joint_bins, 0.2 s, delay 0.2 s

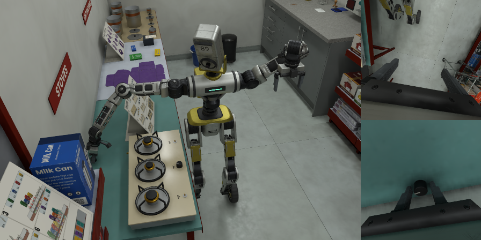R joints 76 101 -122 62 102 -42 52, 147 -764 19, 0 -27 -96, 100 0 0, 46. L joints 163 54 -125 94 -49 115 -143, 330 310 490, 0 0 -100, 0 100 0, 110. Torso joints 434. Base. Camera 1514 -320 1285, -79 6 -61, 13 99 -6

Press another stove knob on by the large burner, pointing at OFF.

128 128 128 128 128 128 127 16 128 128 128 128 128 128 128 255 128 128 128 128
